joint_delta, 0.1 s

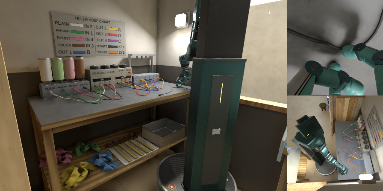R joints 8 11 72 -13 -98 -44, 442 -39 12, 28 21 -94, 76 55 35, 31, tips 0 30 107, 18 11 151, -17 10 152. Torso joints 792. Base. Camera -894 522 298, 95 -17 -25, -17 -99 1

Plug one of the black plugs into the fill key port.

R479525461511510544504t500500500i503501501m496502502 B500500500
